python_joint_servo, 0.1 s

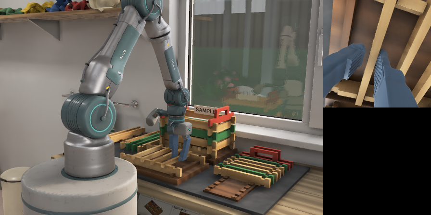R joints -14 28 128 1 23 -5, 433 105 70, 0 1 -100, -33 94 0, 21. Torso joints 200. Base. Camera -356 -987 526, 54 82 -18, 84 -55 1
arm.servo_j([-0.253, 0.487, 2.240, 0.011, 0.407, -0.092])
arm.gripper.move(0.021)
torso.move(0.200)
base.move(0.000, 0.000, 0.000)

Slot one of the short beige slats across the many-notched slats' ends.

arm.servo_j([-0.253, 0.460, 2.241, 0.010, 0.433, -0.091])
